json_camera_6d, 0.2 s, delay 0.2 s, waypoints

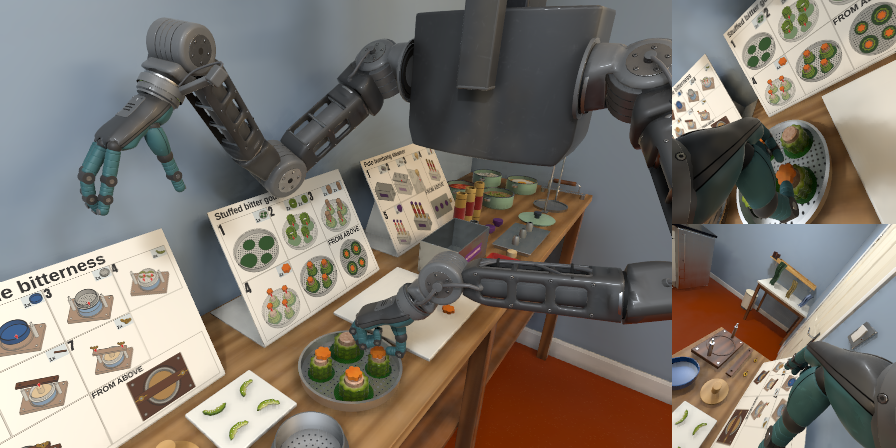R -278 -42 607, 0 92 40, -63 31 -71, 96, tips 15 -12 123, 21 106 124, 4 106 125, -13 107 122. L 75 243 801, -4 92 38, 93 17 -32, 18, tips 16 -21 107, 17 -65 109, 6 -45 63, -10 -43 56. Camera 1427, 0 -92 -40
{"right": {"position": [-0.278, -0.042, 0.607], "rotation": [0.773, 0.253, -0.582, -0.635, 0.307, -0.709], "gripper": 0.096, "thumb": [0.015, -0.012, 0.123], "index": [0.021, 0.106, 0.124], "middle": [0.004, 0.106, 0.125], "ring": [-0.013, 0.107, 0.122]}, "left": {"position": [0.075, 0.243, 0.801], "rotation": [0.358, -0.342, 0.869, 0.933, 0.172, -0.317], "gripper": 0.018, "thumb": [0.016, -0.021, 0.107], "index": [0.017, -0.065, 0.109], "middle": [0.006, -0.045, 0.063], "ring": [-0.010, -0.043, 0.056]}}

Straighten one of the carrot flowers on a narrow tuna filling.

{"right": {"position": [-0.279, -0.043, 0.607], "rotation": [0.773, 0.253, -0.582, -0.635, 0.307, -0.709], "gripper": 0.096, "thumb": [0.015, -0.012, 0.123], "index": [0.021, 0.106, 0.124], "middle": [0.004, 0.106, 0.125], "ring": [-0.013, 0.107, 0.122]}, "left": {"position": [0.015, 0.227, 0.790], "rotation": [0.358, -0.342, 0.869, 0.933, 0.172, -0.317], "gripper": 0.026, "thumb": [0.016, -0.019, 0.107], "index": [0.016, -0.076, 0.108], "middle": [0.006, -0.043, 0.073], "ring": [-0.010, -0.040, 0.065]}}
